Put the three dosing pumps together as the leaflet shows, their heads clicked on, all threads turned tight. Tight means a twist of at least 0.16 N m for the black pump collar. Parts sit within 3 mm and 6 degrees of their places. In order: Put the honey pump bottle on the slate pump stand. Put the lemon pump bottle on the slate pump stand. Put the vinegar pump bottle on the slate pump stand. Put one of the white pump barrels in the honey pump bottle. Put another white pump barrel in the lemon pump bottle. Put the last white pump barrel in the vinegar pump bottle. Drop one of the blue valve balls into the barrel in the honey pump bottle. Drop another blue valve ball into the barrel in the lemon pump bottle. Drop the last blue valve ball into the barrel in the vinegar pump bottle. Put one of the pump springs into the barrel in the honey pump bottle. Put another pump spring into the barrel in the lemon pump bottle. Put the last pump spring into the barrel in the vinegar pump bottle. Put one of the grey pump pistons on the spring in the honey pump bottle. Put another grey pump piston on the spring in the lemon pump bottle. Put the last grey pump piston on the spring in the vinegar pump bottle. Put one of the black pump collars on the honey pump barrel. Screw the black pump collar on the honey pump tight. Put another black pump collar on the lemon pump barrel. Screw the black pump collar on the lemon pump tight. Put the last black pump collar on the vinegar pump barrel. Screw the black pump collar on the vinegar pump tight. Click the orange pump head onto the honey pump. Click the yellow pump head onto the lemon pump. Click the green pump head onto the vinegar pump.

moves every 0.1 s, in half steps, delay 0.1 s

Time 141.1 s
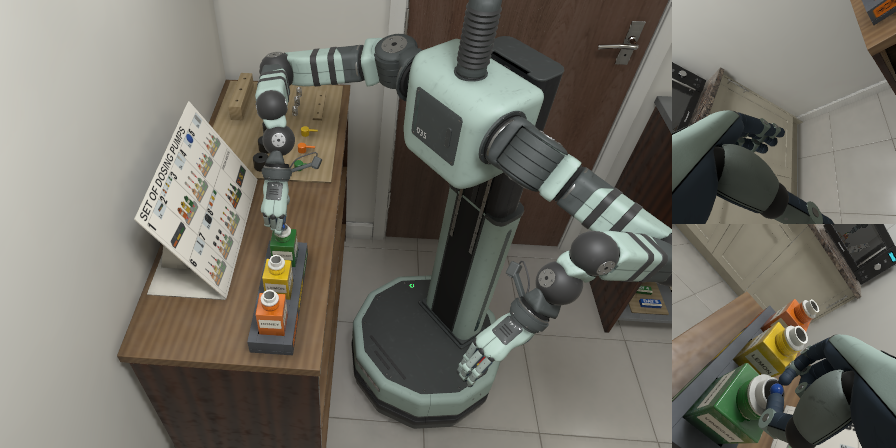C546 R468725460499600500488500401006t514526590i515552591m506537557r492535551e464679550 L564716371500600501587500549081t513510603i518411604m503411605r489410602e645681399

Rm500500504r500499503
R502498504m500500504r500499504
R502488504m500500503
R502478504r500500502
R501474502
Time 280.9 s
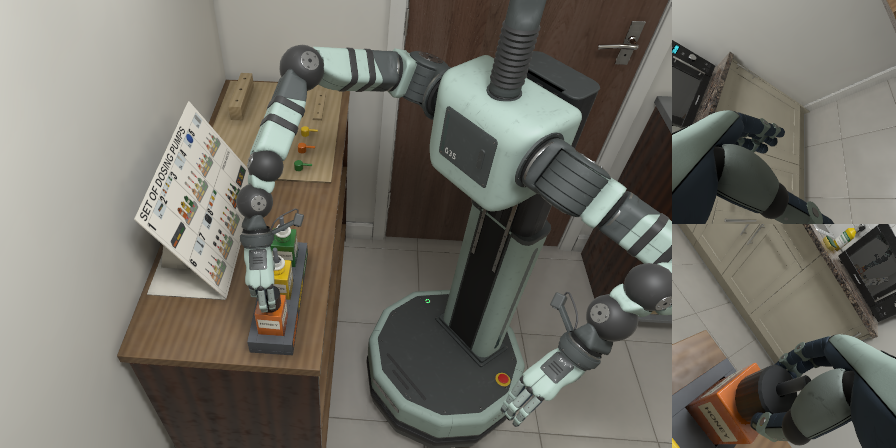C546 R465727414500600500498500400038t511514604i521564605m506564605r492536548e482645497 L580716353500600500586500551081t513510603i518411604m503411605r489410602e660681383

R501498502500592500500t504523495i498488498m499488497
R501498502500592500500t504519496i498491498m499490497
R501498502500592500500t503516497i499492499m500492498
R503498501500592500500t503513498i499493499m500493498e536512423
R503500501501592502500t502512498i499493499m500494498
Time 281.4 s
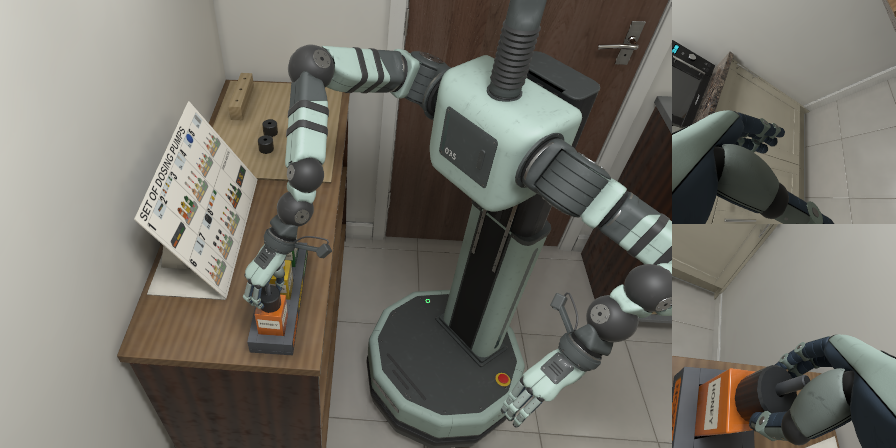C546 R464727414501600501422501437039t512513605i520565605m505563605r492536547e487641490 L580716353500600500586500551081t513510603i518411604m503411605r489410602e660681383

R503500501501588502500t502514498m500493498
R503500501500558500500t503518497i499491499m500492498
R503500501500524500500t506522495i498490498m500490497
R502500504t509522495m500489497
Rt510521496
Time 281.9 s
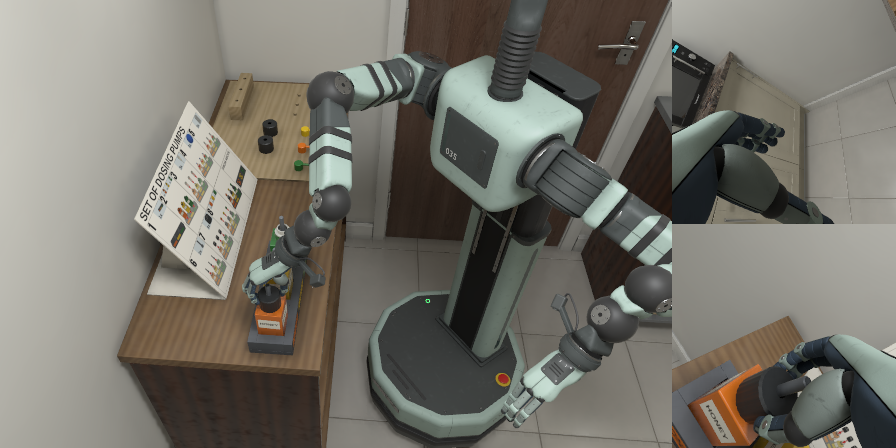C546 R465727414500600501401500485038t508513604i521563605m506564605r492536547e496646474 L580716353500600500586500551081t513510603i518411604m503411605r489410602e660681383

Rt510520496
hold
R501500502499512498500t509519496m499490497
R501500502499522498500t509519497i498491499
R503500501500516500500t510519497
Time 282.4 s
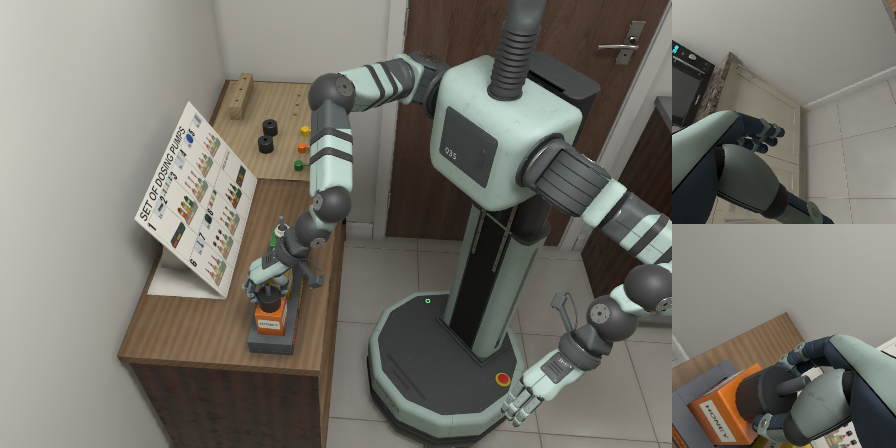C546 R465727414500600501401500490038t509513604i520564605m506563605r492536547e497646473 L580716353500600500586500551081t513510603i518411604m503411605r489410602e660681383

hold
hold
R502500504500514500500
R501500502500524500500t511518497m499491498e528510470
R503500501500518500500t511517497i498492498
